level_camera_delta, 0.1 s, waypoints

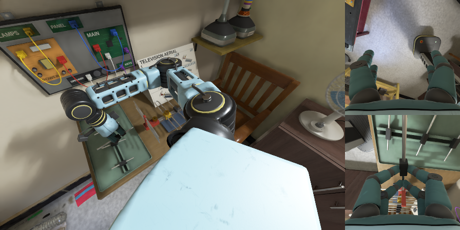R -226 461 255, 14 98 13, -68 0 73, 9, tips 19 -10 129, 19 15 130, -19 5 131, -19 -4 131. L -408 305 -375, 0 100 0, 41 0 91, 112, tips 19 66 131, 19 -66 131, -19 -66 131, -19 66 131. Base. Head -66 52. Camera 1416, 0 79 62, 100 0 0

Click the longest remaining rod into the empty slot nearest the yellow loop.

R569438558497470500491t500526484i500459470m500459463r500540463 L500500500500500500500 B500500500 E502500
